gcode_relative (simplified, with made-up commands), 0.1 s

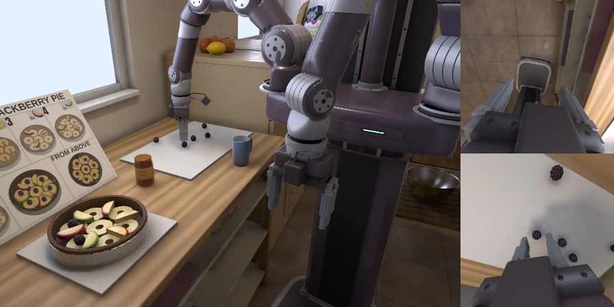R 34 -597 58, 0 0 -100, -75 -66 0, 37. L 350 2 143, 0 0 -100, 0 -100 0, 94. Base. Camera 849 201 502, -74 -53 -42, -59 81 0

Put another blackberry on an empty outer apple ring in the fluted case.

T1 G91 G1 X-0.2 Y0.2 Z-4.5
